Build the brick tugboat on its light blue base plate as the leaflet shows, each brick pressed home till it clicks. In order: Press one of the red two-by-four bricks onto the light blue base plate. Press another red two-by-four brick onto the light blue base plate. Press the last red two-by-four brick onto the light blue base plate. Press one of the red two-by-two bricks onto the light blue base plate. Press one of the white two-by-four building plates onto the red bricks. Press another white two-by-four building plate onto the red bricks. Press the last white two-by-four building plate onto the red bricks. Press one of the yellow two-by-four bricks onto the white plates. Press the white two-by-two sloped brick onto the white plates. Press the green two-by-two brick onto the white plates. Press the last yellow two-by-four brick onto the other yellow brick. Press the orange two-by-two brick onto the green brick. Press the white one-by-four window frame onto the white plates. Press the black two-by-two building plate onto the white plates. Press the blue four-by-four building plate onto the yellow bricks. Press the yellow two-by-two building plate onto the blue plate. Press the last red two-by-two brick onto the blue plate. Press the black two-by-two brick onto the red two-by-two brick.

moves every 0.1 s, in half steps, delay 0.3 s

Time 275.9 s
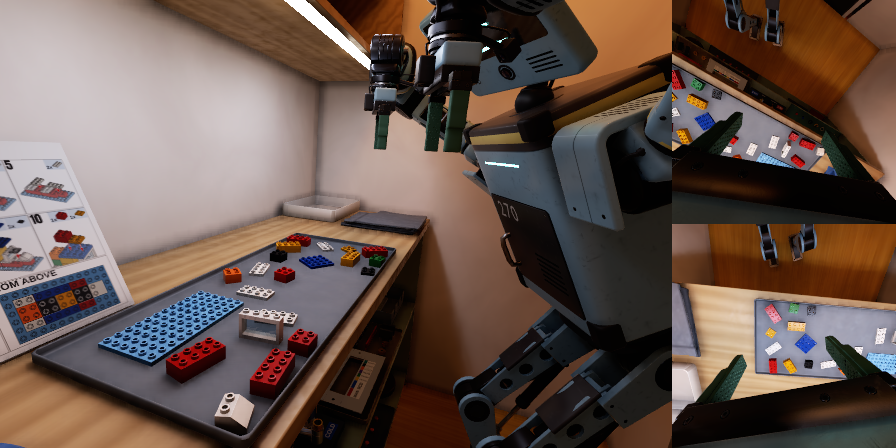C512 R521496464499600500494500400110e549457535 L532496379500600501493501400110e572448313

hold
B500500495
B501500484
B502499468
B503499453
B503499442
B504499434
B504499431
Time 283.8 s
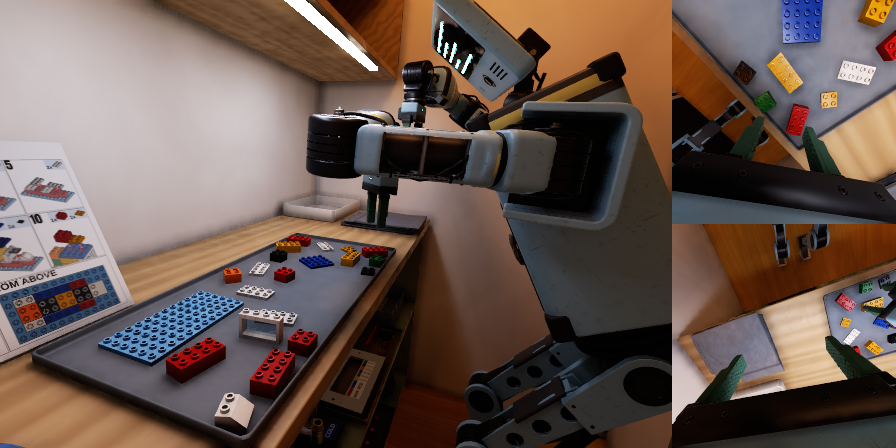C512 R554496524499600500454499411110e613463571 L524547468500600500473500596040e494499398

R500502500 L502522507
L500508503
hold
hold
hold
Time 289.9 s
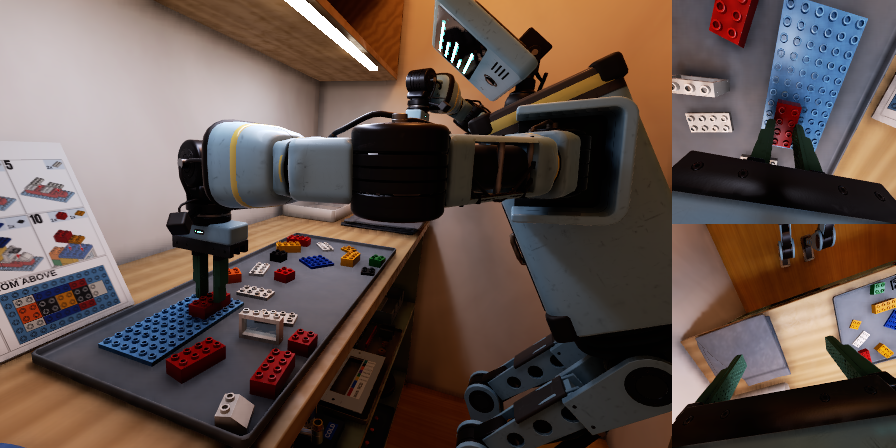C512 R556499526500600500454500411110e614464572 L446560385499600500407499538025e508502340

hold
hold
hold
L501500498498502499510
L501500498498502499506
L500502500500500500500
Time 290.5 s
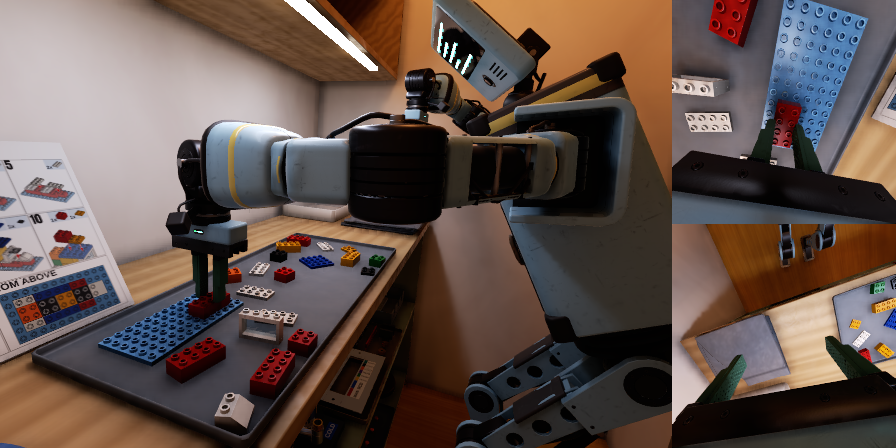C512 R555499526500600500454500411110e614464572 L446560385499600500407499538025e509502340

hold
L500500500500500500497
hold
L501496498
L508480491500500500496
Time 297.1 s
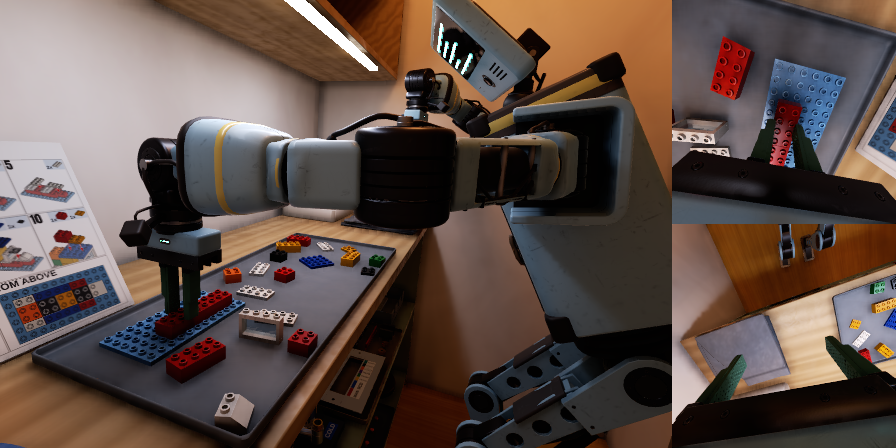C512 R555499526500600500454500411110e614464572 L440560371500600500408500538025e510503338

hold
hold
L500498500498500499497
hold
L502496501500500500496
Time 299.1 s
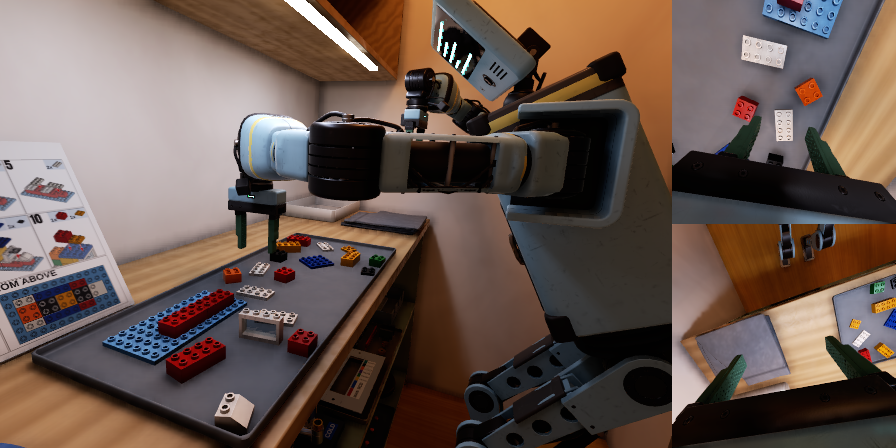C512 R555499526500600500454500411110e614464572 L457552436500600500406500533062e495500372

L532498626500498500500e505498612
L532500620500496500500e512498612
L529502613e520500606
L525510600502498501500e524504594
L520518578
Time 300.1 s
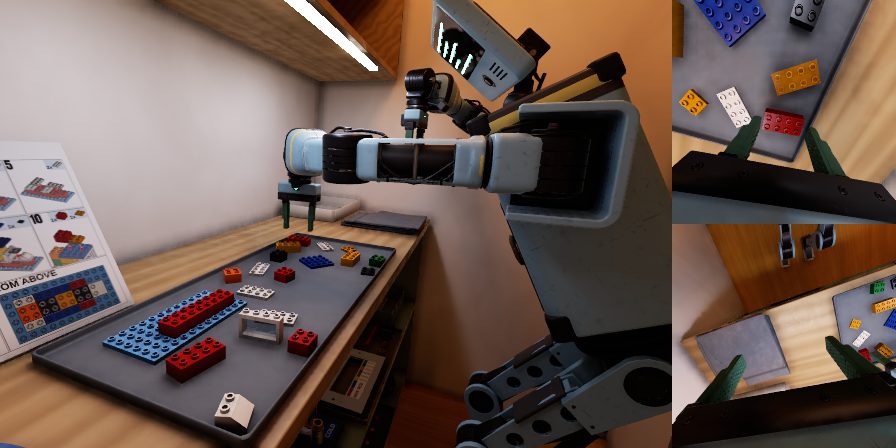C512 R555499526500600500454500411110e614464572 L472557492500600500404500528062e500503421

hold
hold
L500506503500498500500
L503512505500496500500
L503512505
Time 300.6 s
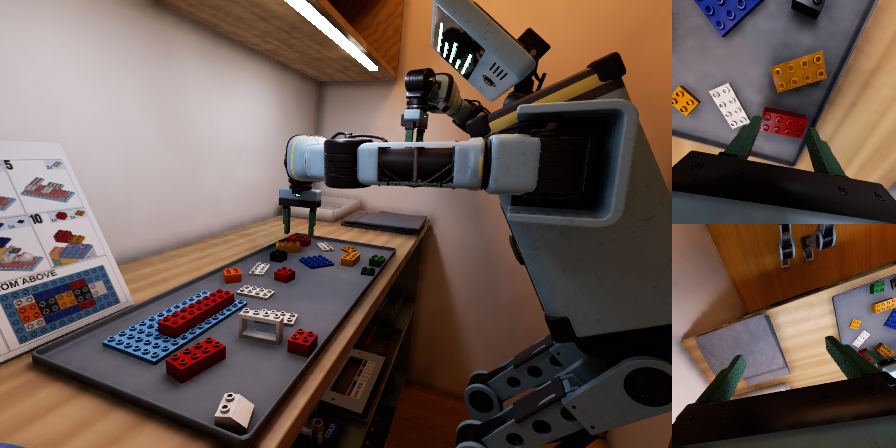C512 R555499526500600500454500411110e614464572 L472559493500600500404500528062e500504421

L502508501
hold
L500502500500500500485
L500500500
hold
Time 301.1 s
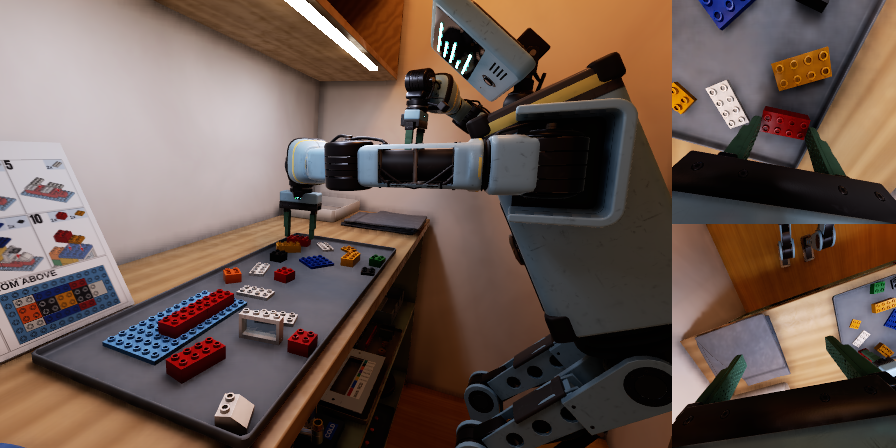C512 R555499526500600500454500411110e614464572 L473561494500600500404500526062e501505421

hold
L498496499
L498476496500498500500
L496454489500494500500
L487444459500484500500
L475448426500472500500e472470429
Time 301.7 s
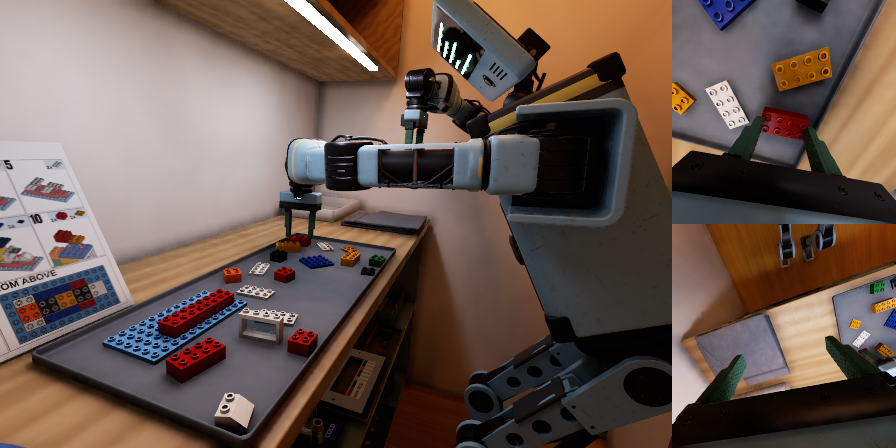C512 R555499526500600500454500411110e614464572 L473561493500600500403500526057e501504421

L467466401500462500500e472480403
L463484386500456500500e476494396
L462494382500454497500e484500395
L462496385500454497500e493500400
L462496382500454500500e498500403
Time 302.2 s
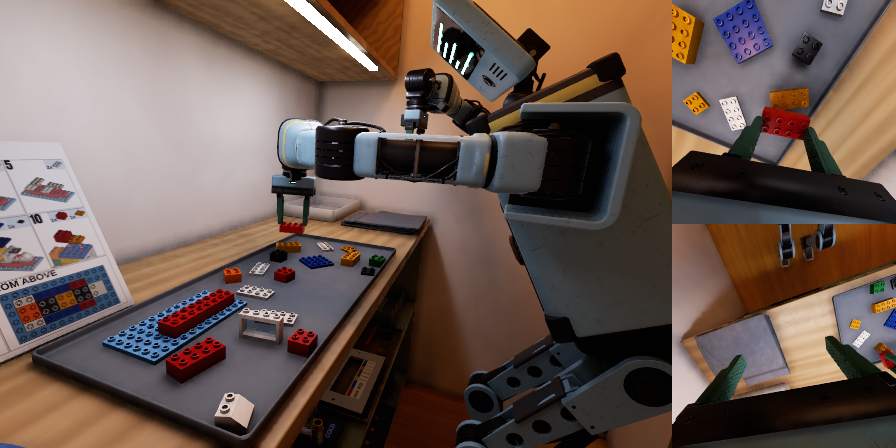C512 R555499526500600500454500411110e614464572 L467549476499600500400499502057e494499400

L462496382500454500500e505500404
L462496382500454500500e510500411
L463496383498454499500e515498417
L462494382498454499500e519496423
L462496382498454499500e521498429
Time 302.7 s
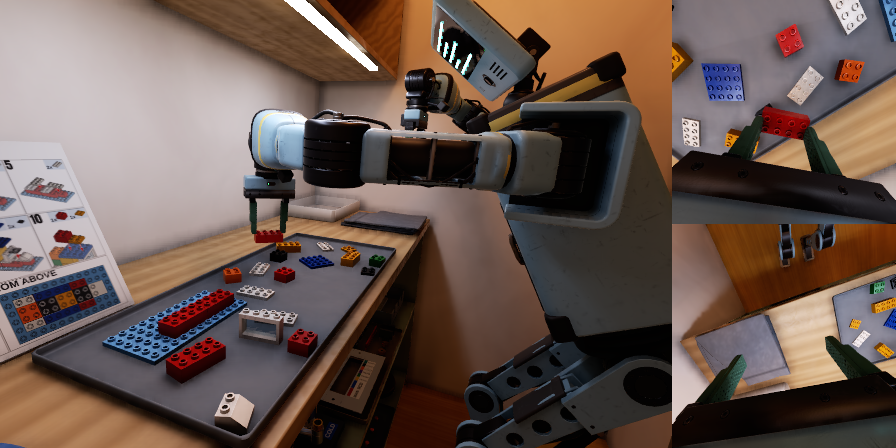C512 R555499526500600500454500411110e614464572 L456547443500600501409500459057e495499374

L462494382499454502500e521498435
L463496383499454502500e524500442
L464498392500456500500e523500452
L466508398500460500500e519502461
L474530420497470500500e515510471
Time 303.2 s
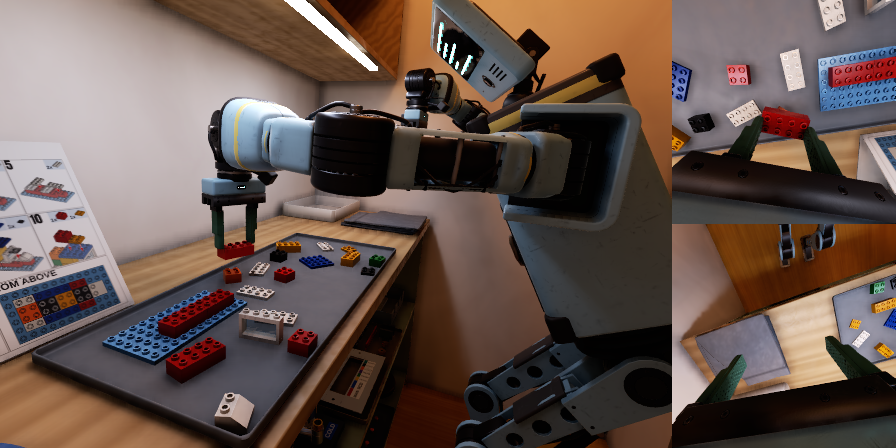C512 R555499526500600500454500411110e614464572 L445546411500600500435500424057e500498355

L481542447499480502500e509514482
L491546472499488502500e505514491
L497542487
L498524499
L500508500
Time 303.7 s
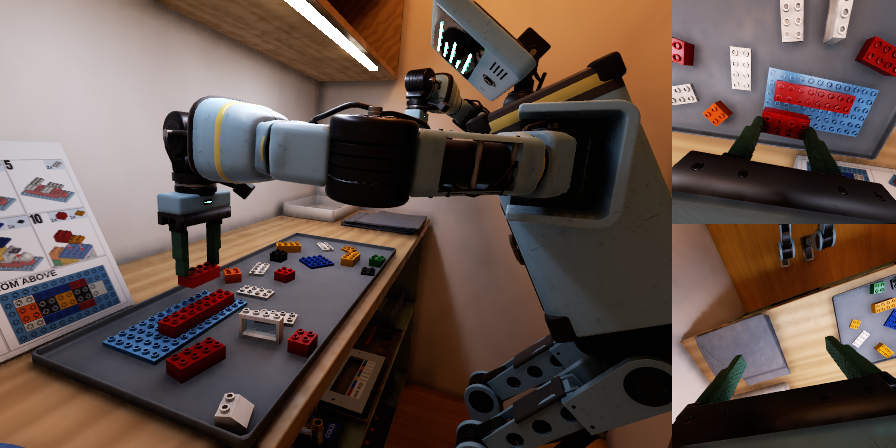C512 R555499526500600500454500411110e614464572 L438553390500600500460500408057e503501348

hold
hold
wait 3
L506504499
L510508500
L508508499
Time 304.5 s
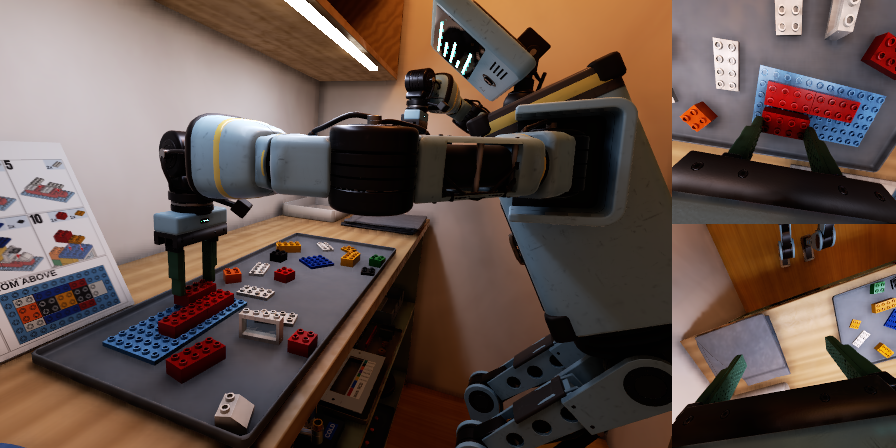C512 R555499526500600500454500411110e614464572 L438557389500600500461500408057e503502348

L501506498
L500506500
L500510500
L500522500
L501534498
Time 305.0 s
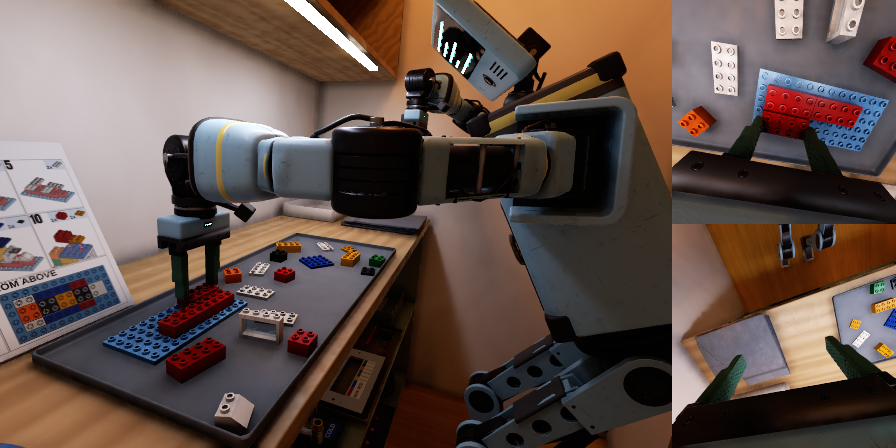C512 R555499526500600500454500411110e614464572 L439559389500600500461500408057e504503347

L501536498
L501530498
L501516498
L501504498
L501500498
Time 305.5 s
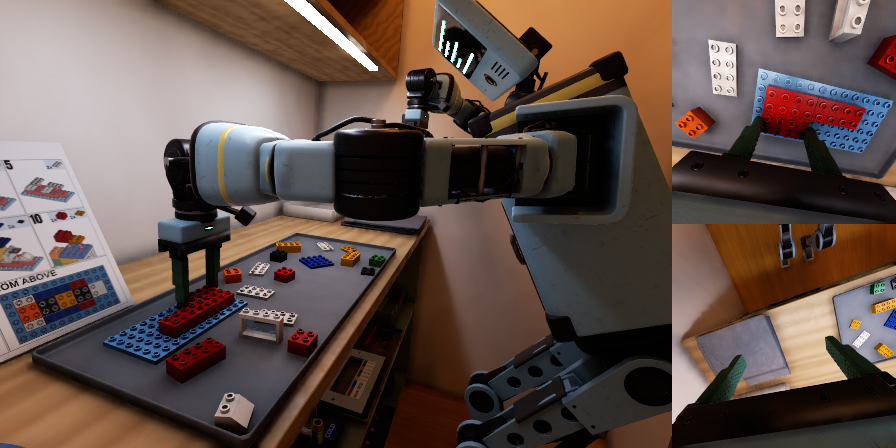C512 R556499526500600500454500411110e614464572 L439560389499600501461500408057e504503347

hold
hold
hold
hold
hold
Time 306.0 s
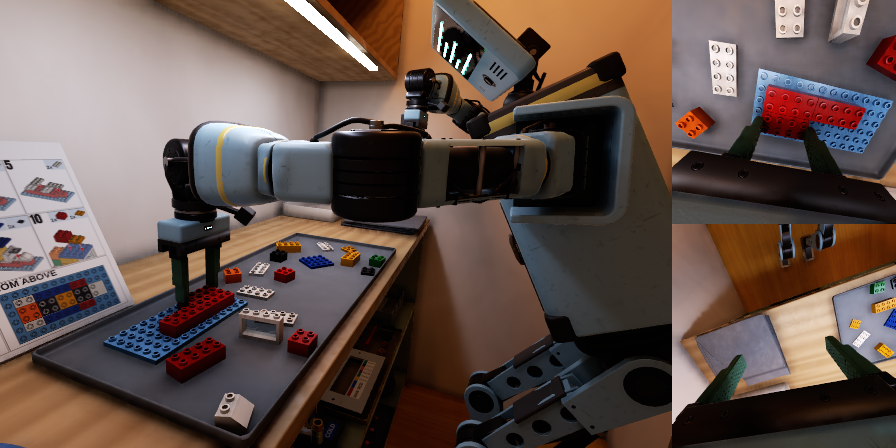C512 R555499526500600500454500411110e614464572 L439560389500600500461500408057e504503347

L500500500500500500510
L500500500500500500505
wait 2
L501490496
L503472490498502499500
L509464469500504500500
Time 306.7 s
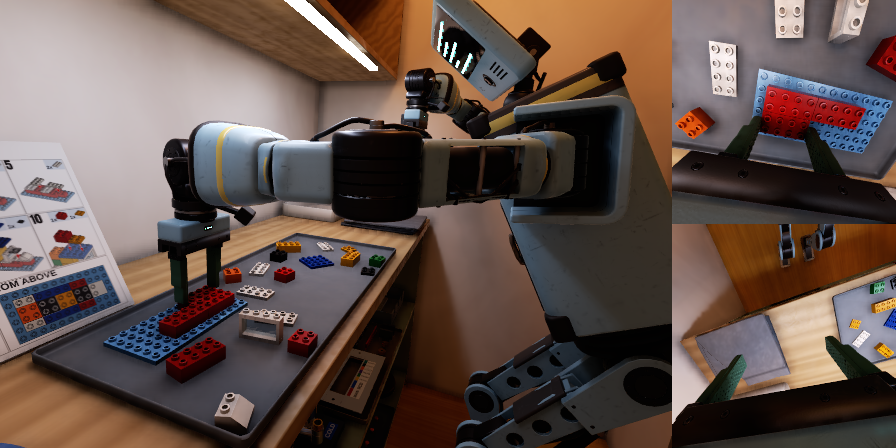C512 R555499526500600500454500411110e614464572 L439560389500600500461500408062e504503347

L518468440500508500500
L525482412500512500500
L530494399501514498500
L530502399501514498500
L527504406500514500500
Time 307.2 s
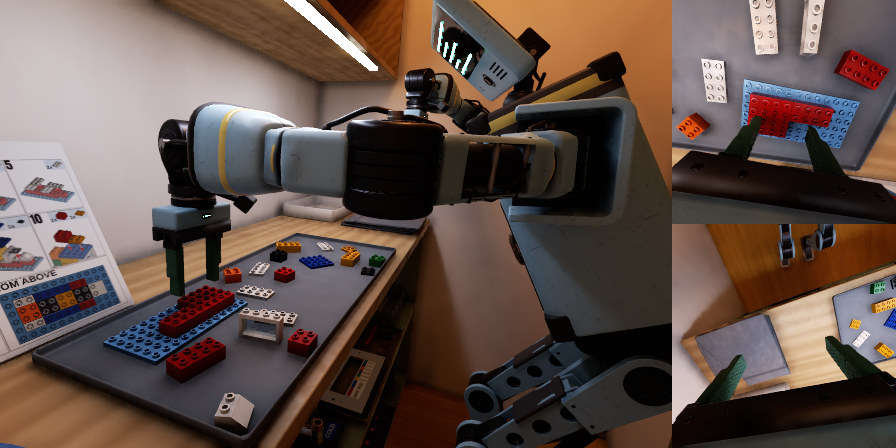C512 R555499526500600500454500411110e614464572 L443553376499600500455500411062e510501338

L525508418498512499500
L521512432498510499500
L516522449500508500500
L509528469500504500500
L504524485
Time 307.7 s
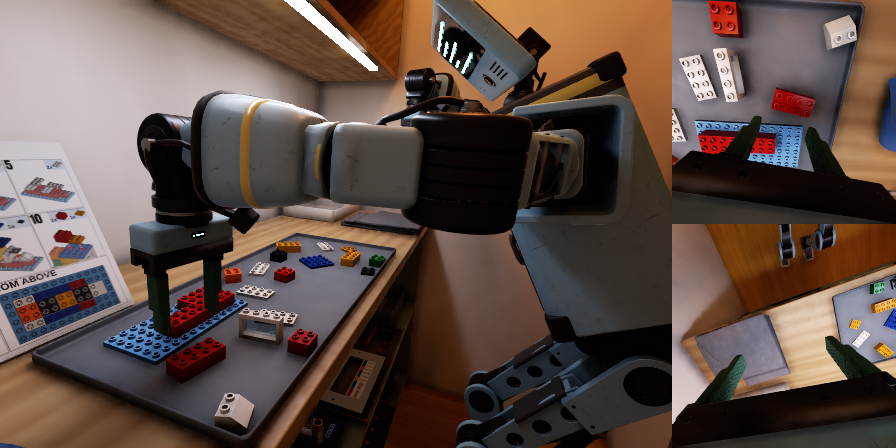C512 R555499526500600500454500411110e614464572 L450554352500600500445500417062e522500325

L501512496
hold
hold
L500500500
hold
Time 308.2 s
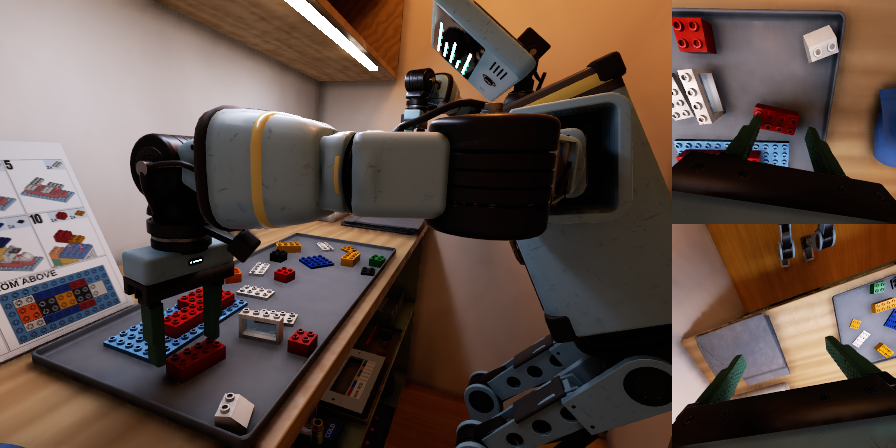C512 R555499526500600500454500411110e614464572 L451559348500600500443500418062e524500323

hold
L505492507
L508488512
L507496513
L504510511
L503512505
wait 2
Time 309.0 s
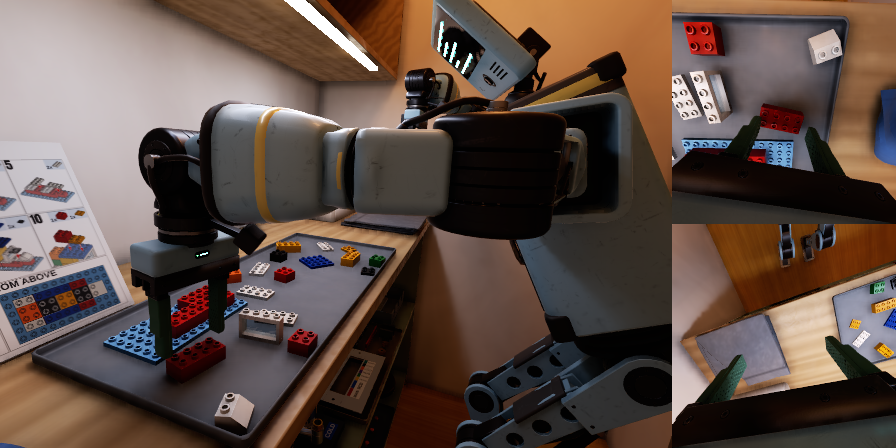C512 R555499526500600500454500411110e614464572 L452558350500600500443500418062e525500322

hold
hold
L500506500
L500512500500502500500
L500512500
L500508500
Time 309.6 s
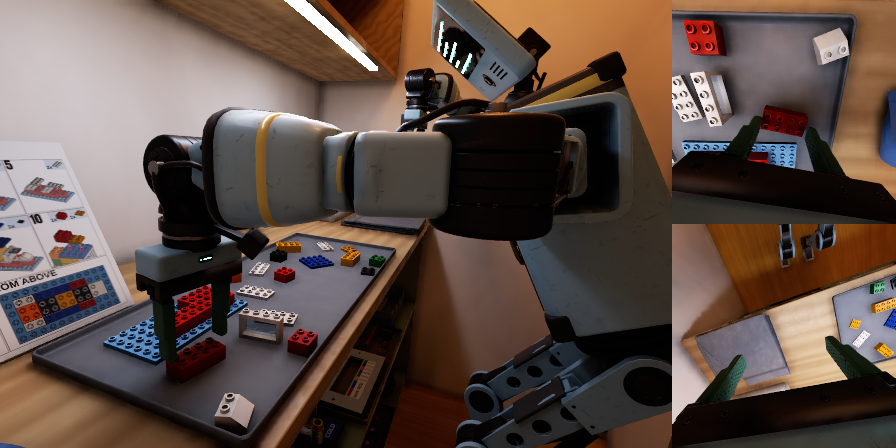C512 R555499526500600500454500411110e614464572 L453560351500600500443500418062e525500322

hold
L500500500500500500485
hold
hold
hold
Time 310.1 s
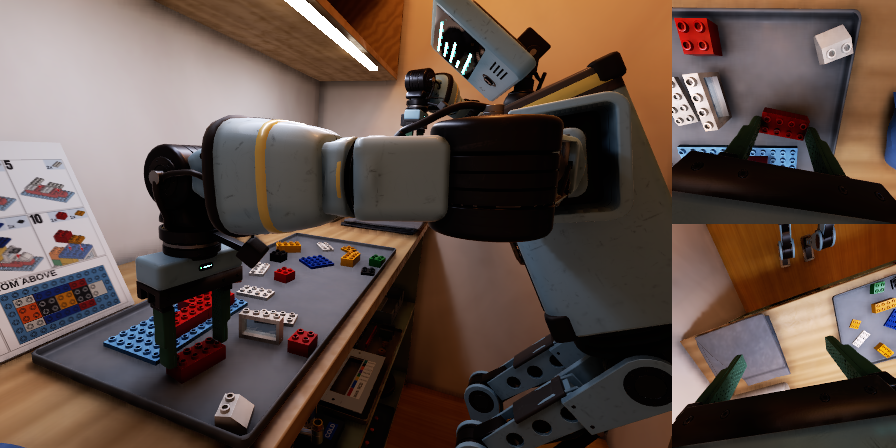C512 R555499526500600500454500411110e614464572 L453561351500600500443500418062e525501322

L499496502
L491478511500498500500
L478458524500494500500
L458448546500488500500e453490539
L439446566500482500500
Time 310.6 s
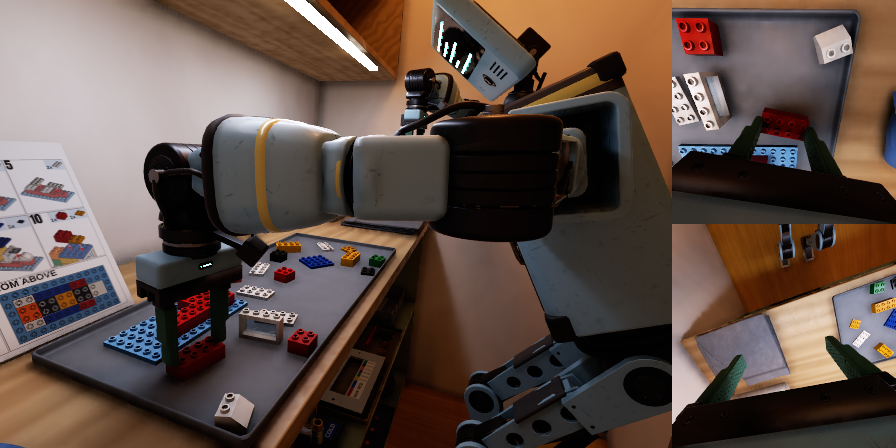C512 R555499526500600500454500411110e614464572 L452559351500600500443500418057e524501323

L430450577500480500500
L430466577498480499500
L445504559499486502500
L466542536499492502500
L486556514
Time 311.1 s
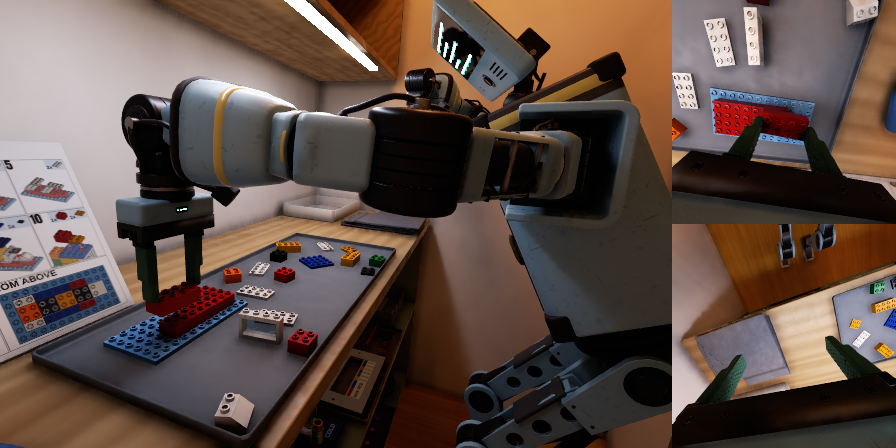C512 R555499526500600500454500411110e614464572 L436546368501600500457501410057e508499341

L496548505
L500526500
L500508500
L501502498500498500500
hold
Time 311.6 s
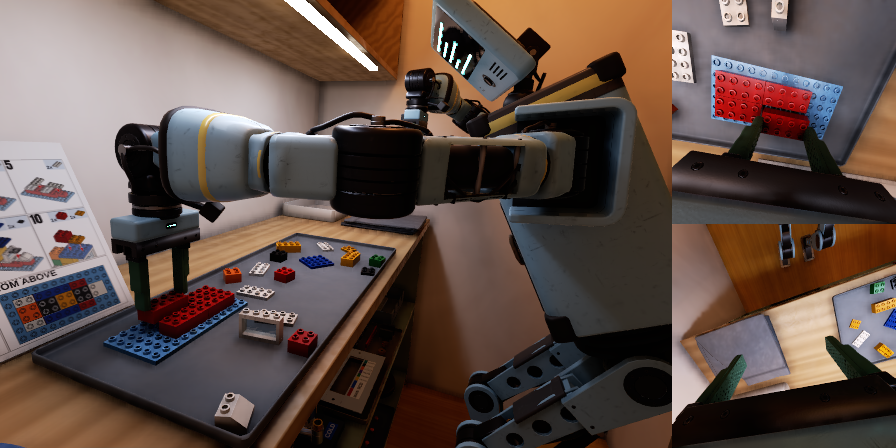C512 R555499526500600500454500411110e614464572 L432557374500600500460500408057e504502347

L500500500
hold
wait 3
L506502502
L512506504
L509508502
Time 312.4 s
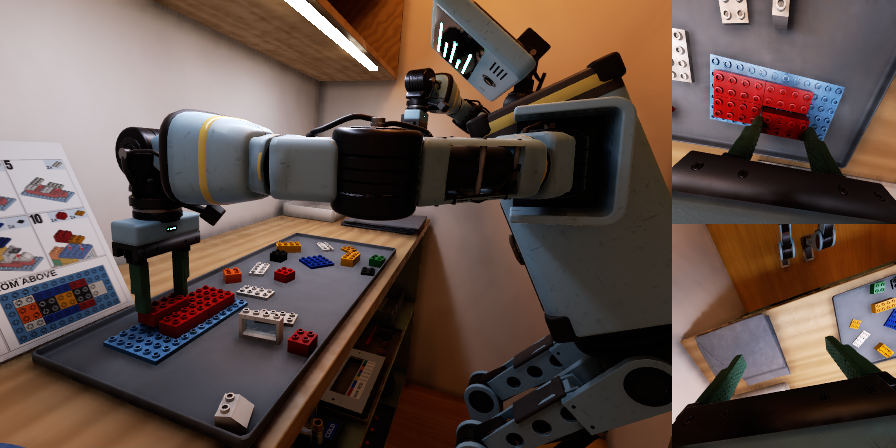C512 R555499526500600500454500411110e614464572 L432557374500600500461500408057e504502347

L502506501
hold
L499502502500502500510
L500502500500502500506
hold
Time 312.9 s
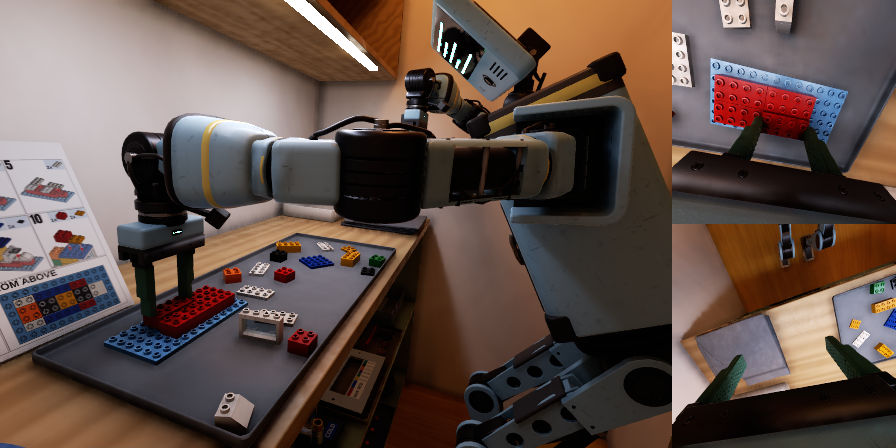C512 R555499526500600500454500411110e614464572 L433558374501600500461500408057e505503345

hold
L500498500
L500492500
L500488500
L500490500
L500496500500500500460
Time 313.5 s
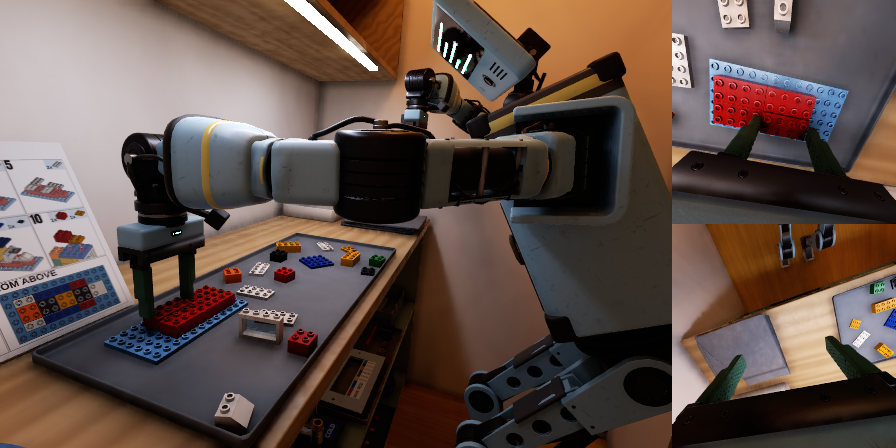C512 R555499526500600500454500411110e614464572 L433558374501600500460500408063e505503345

L500500500500500500460
L500502500500500500460
L500500500500500500470
L500500500
hold
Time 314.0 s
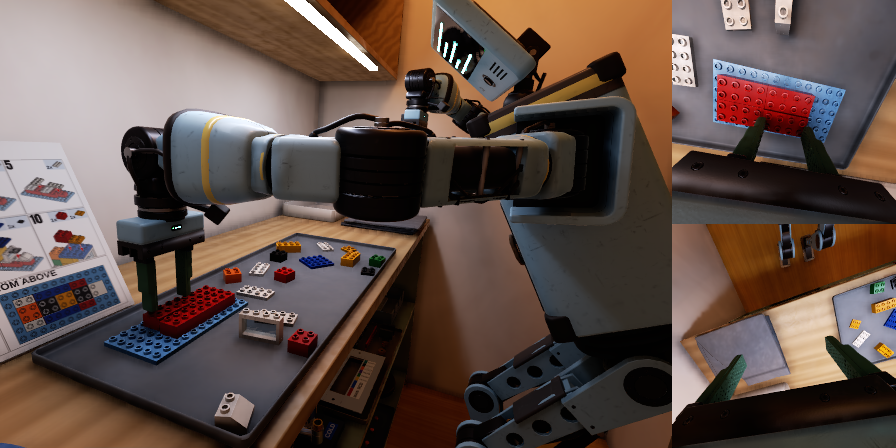C512 R555499526500600500454500411110e614464572 L433557374500600500460500408036e505503345

hold
L500506500
L500512500e500498500
L500526500e500500500
L500536500
L500536500
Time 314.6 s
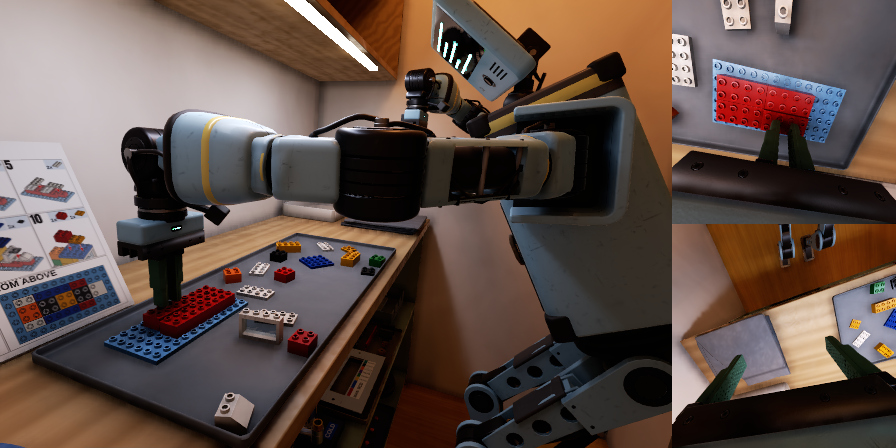C512 R555499526500600500454500411110e614464572 L433558374500600500460500408013e505502345

hold
L500518500
L500506500
L500502500
hold
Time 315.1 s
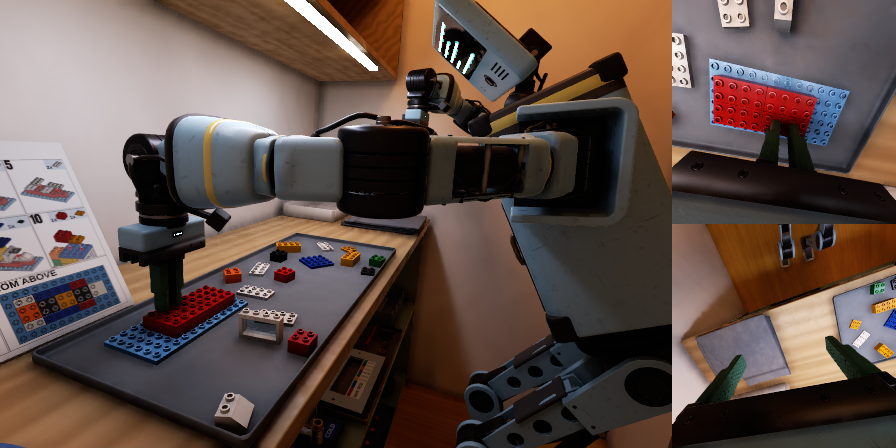C512 R556499526500600500454500411110e614464572 L433559374500600501460501408012e505502345

L500502500
hold
L501498498
L513482497
L528464494500498500530
L563466486
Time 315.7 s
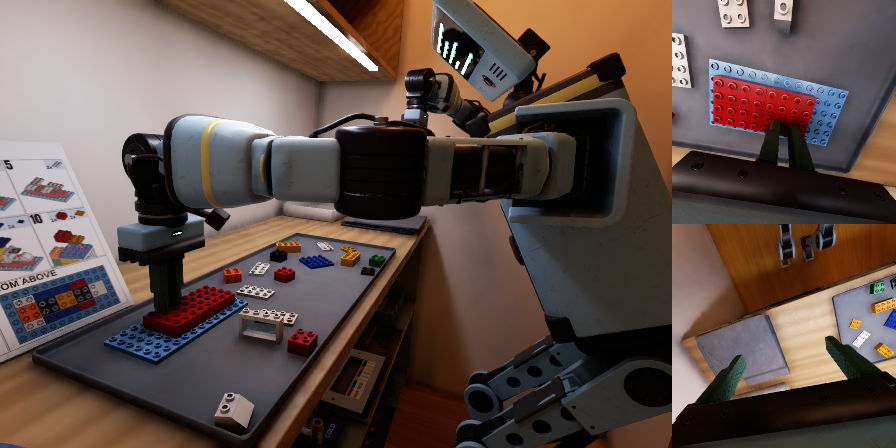C512 R555499526500600500454500411110e614464572 L434559374501600500460500408013e505502345

L594480478
L612492472
L621498471500498500500
L622500473
L614502476
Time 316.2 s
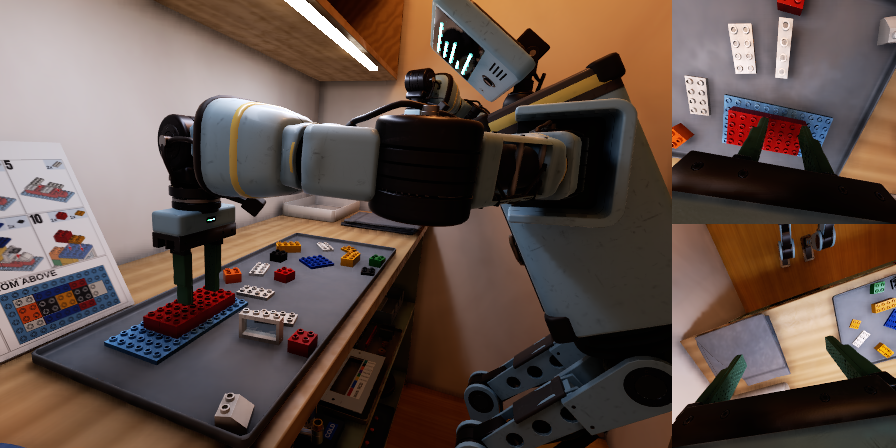C512 R555499526500600500454500411110e614464572 L453552370500600500461500408043e518500328

L600508478
L582518481
L556528488501498498500
L531536494
L513526497501500498500
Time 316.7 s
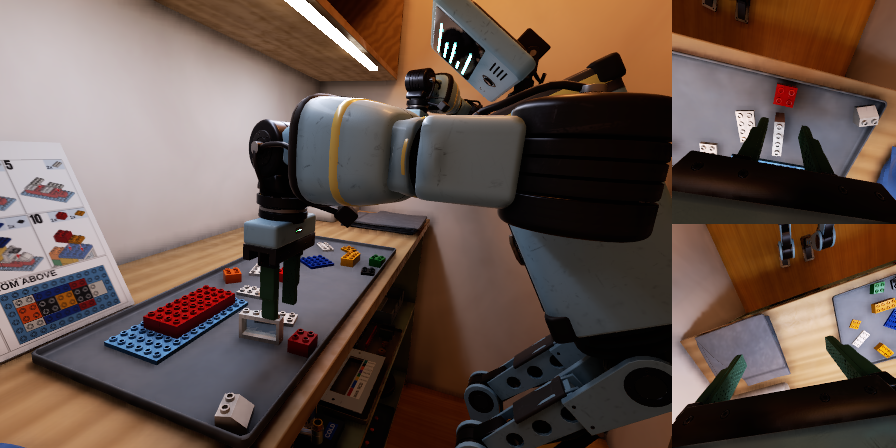C512 R555499526500600500454500411110e614464572 L481554363499600499462499408043e540497313

hold
hold
hold
hold
L498514499
L500528500
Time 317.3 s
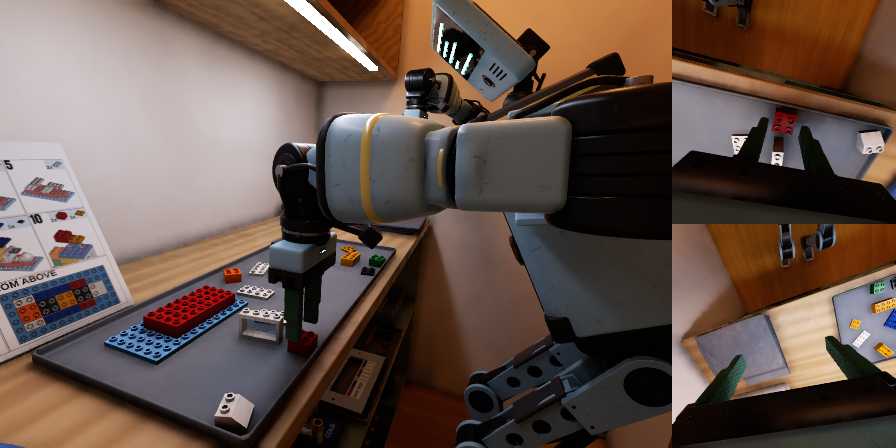C512 R555499526500600500454500411110e614464572 L485559362500600500462500407043e543497311

L500524500
L500512500
hold
L500502500500500500478
L500500500
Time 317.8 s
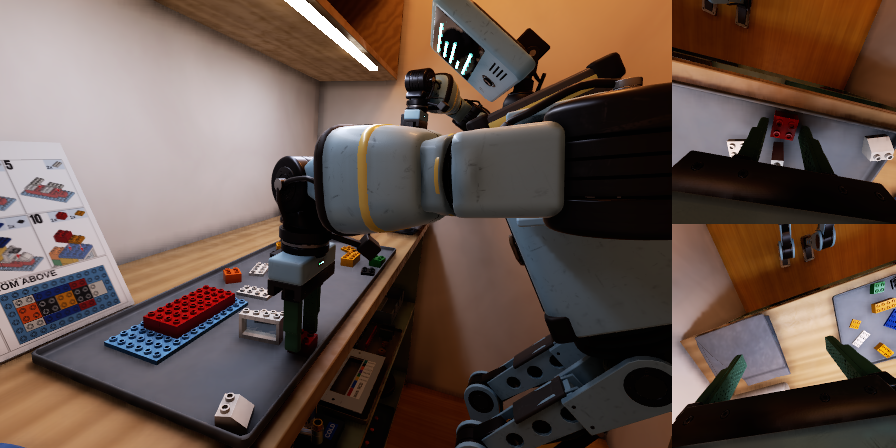C512 R555499526500600500454500411110e614464572 L485563362500600500462500407043e543497311

hold
hold
L500496500e501506498
L500474500e501506498
L497448500500504500500e503500500
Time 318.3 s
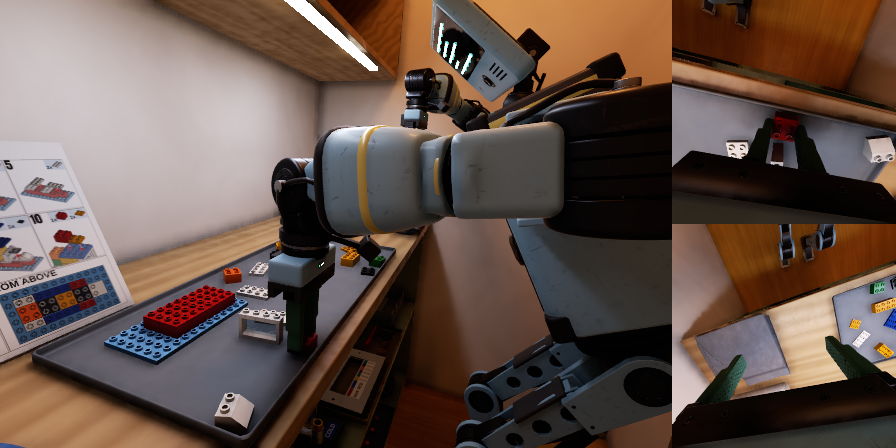C512 R555499526500600500454500411110e614464572 L485564362500600500462500407031e543497311

L479426501500520500500e488500506
L457418499498536499500
L434438499500554497500
L422468499501566498500
L417486498500570500500
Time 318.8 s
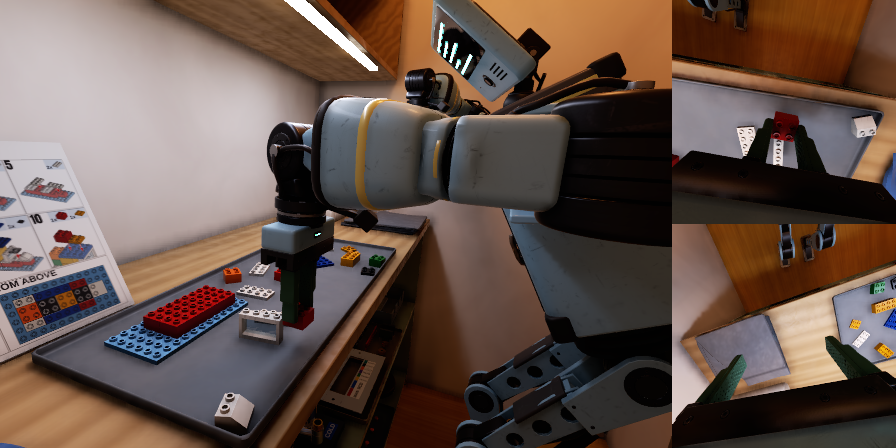C512 R555499526500600500454500411110e614464572 L481549362500600500449500414031e540498312

L417492498499570502500
L417494498499572502500
L417496498499572502500
L416496496500572500500e444496550
L416498496500572500500e445494556
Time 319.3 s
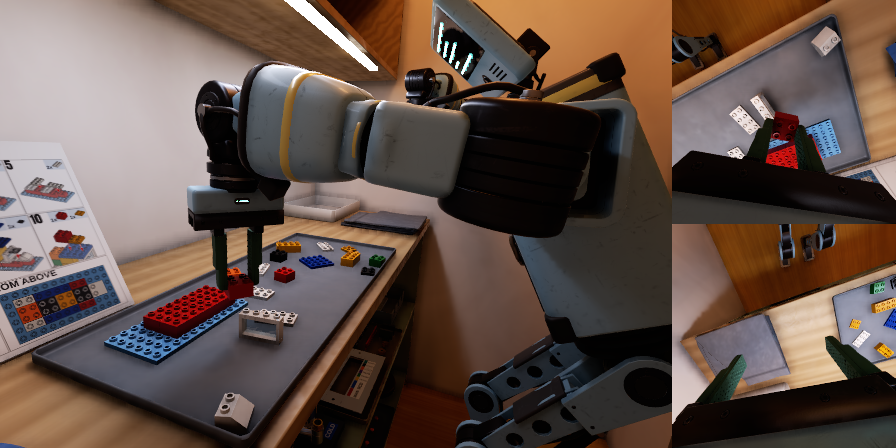C512 R555499526500600500454500411110e614464572 L459543361501600500407501463031e525499322

L417512498499570502500e447500560
L426532497499564502500e452506559
L446552497499548502500e466512545
L468568498499526502500e484518526
L487566497499512502500
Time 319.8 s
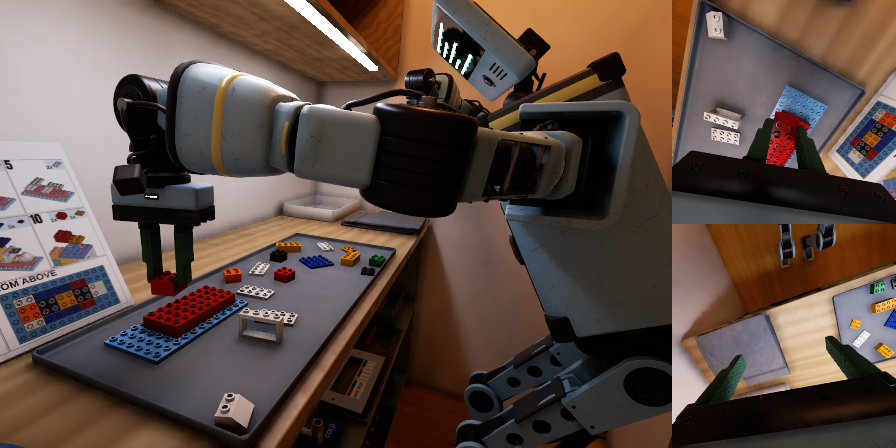C512 R555499526500600500454500411110e614464572 L437545361501600501404501528031e509499338

L497550497
L500528497
hold
L500500500
hold
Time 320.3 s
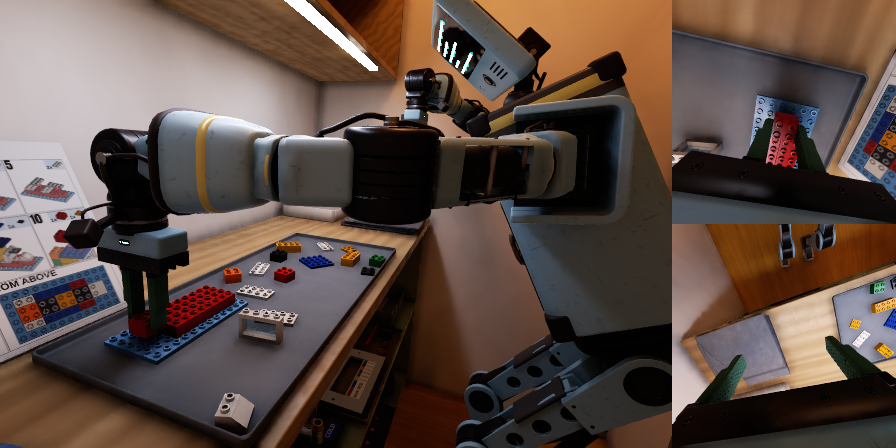C512 R555499526500600500454500411110e614464572 L432559361501600500408501540031e507503342

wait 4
L502504504
L502508507
L501508506
L500506503
L500506500
